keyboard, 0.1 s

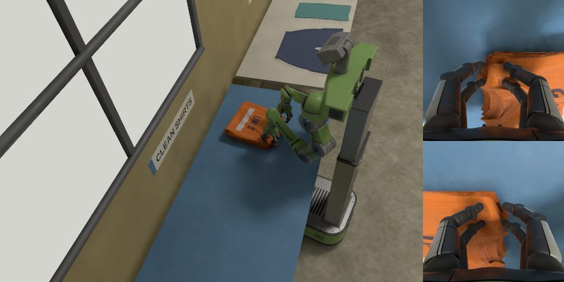R 250 1809 1681, -8 100 5, 86 9 -51, 32, tips 18 -24 147, 18 24 147, -18 24 147, -18 -25 147. L 140 1808 1495, -8 100 5, -86 -9 51, 32, tips 18 24 147, 18 -24 146, -18 -24 147, -18 25 147. Base. Camera 2710, -10 76 64, 99 13 0

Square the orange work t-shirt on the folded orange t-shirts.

R> d5 s3 x1 L> d5 s3 x1
